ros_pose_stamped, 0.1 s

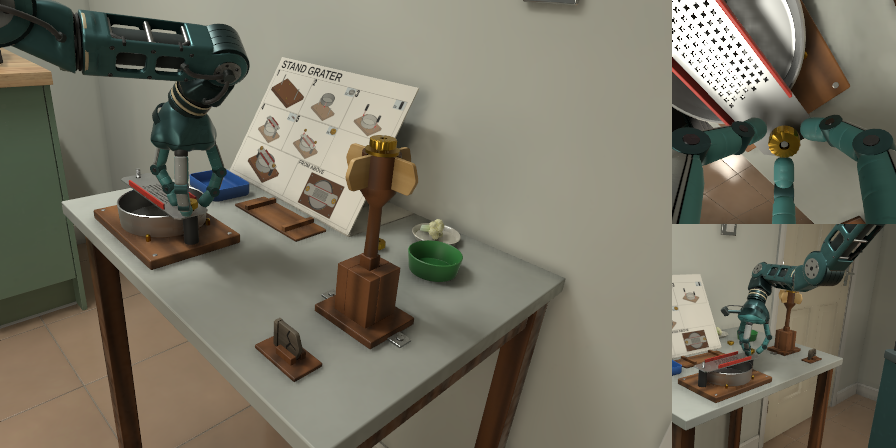R 483 143 92, 0 0 -100, 75 -66 0, 34, tips 0 -26 152, 22 13 152, -22 13 152. Base. Camera 455 -629 411, 31 85 -42, 95 -31 7
pose: {position: {x: 0.4829, y: 0.1432, z: 0.0919}, orientation: {x: -0.912, y: -0.411, z: -0.001, w: 0.001}}
gripper: {position: 0.0343}
thumb: {thumb_x: 0.0000, thumb_y: -0.0257, thumb_z: 0.1522}
index: {index_x: 0.0218, index_y: 0.0126, index_z: 0.1525}
middle: {middle_x: -0.0220, middle_y: 0.0127, middle_z: 0.1524}
base: {forward: 0.0000, left: 0.0000, turn_left: 0.000}

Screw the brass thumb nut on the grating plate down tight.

pose: {position: {x: 0.4828, y: 0.1428, z: 0.0925}, orientation: {x: -0.894, y: -0.447, z: 0.001, w: 0.002}}
gripper: {position: 0.0344}
thumb: {thumb_x: 0.0000, thumb_y: -0.0254, thumb_z: 0.1522}
index: {index_x: 0.0214, index_y: 0.0126, index_z: 0.1524}
middle: {middle_x: -0.0215, middle_y: 0.0128, middle_z: 0.1523}
base: {forward: 0.0002, left: 0.0000, turn_left: 0.000}
